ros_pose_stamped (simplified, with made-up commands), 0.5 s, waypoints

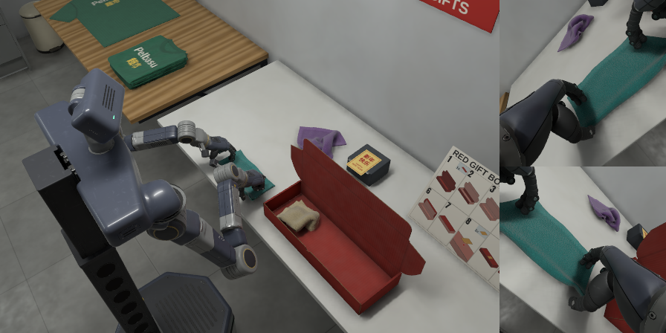R 466 -20 29, 0 0 -100, 98 18 0, 68, tips 15 5 124, 24 88 125, 6 88 125, -10 40 66, -22 40 59. L 467 174 30, 0 -1 -100, -98 17 -1, 50, tips 15 -14 124, 24 -79 125, 6 -79 125, -10 -41 66, -22 -40 59. Base. Camera -96 -964 1382, 35 57 -74, 81 -58 -7
right_pose: {position: {x: 0.4656, y: -0.0199, z: 0.0289}, orientation: {x: -0.642, y: -0.766, z: 0.001, w: 0.001}}
right_gripper: {position: 0.0680}
right_thumb: {thumb_x: 0.0149, thumb_y: 0.0053, thumb_z: 0.1240}
right_index: {index_x: 0.0239, index_y: 0.0882, index_z: 0.1251}
right_middle: {middle_x: 0.0059, middle_y: 0.0883, middle_z: 0.1250}
right_ring: {ring_x: -0.0099, ring_y: 0.0402, ring_z: 0.0662}
right_little: {little_x: -0.0217, little_y: 0.0397, little_z: 0.0590}
left_pose: {position: {x: 0.4668, y: 0.1740, z: 0.0299}, orientation: {x: -0.643, y: 0.766, z: -0.004, w: 0.000}}
left_gripper: {position: 0.0504}
left_thumb: {thumb_x: 0.0147, thumb_y: -0.0137, thumb_z: 0.1244}
left_index: {index_x: 0.0236, index_y: -0.0791, index_z: 0.1253}
left_middle: {middle_x: 0.0063, middle_y: -0.0792, middle_z: 0.1254}
left_ring: {ring_x: -0.0100, ring_y: -0.0407, ring_z: 0.0656}
left_little: {little_x: -0.0215, little_y: -0.0395, little_z: 0.0589}
base: {forward: 0.0000, left: 0.0000, turn_left: 0.000}

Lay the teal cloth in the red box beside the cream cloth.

right_pose: {position: {x: 0.4692, y: -0.0033, z: 0.0999}, orientation: {x: -0.548, y: -0.837, z: 0.001, w: 0.000}}
right_gripper: {position: 0.0681}
right_thumb: {thumb_x: 0.0149, thumb_y: 0.0052, thumb_z: 0.1240}
right_index: {index_x: 0.0238, index_y: 0.0883, index_z: 0.1251}
right_middle: {middle_x: 0.0058, middle_y: 0.0883, middle_z: 0.1247}
right_ring: {ring_x: -0.0099, ring_y: 0.0402, ring_z: 0.0663}
right_little: {little_x: -0.0211, little_y: 0.0392, little_z: 0.0595}
left_pose: {position: {x: 0.4710, y: 0.1936, z: 0.1135}, orientation: {x: -0.652, y: 0.758, z: -0.007, w: 0.006}}
left_thumb: {thumb_x: 0.0148, thumb_y: -0.0138, thumb_z: 0.1244}
left_index: {index_x: 0.0236, index_y: -0.0792, index_z: 0.1252}
left_middle: {middle_x: 0.0064, middle_y: -0.0793, middle_z: 0.1248}
left_ring: {ring_x: -0.0100, ring_y: -0.0398, ring_z: 0.0659}
left_little: {little_x: -0.0210, little_y: -0.0396, little_z: 0.0586}
base: {forward: 0.0000, left: -0.0001, turn_left: 0.000}
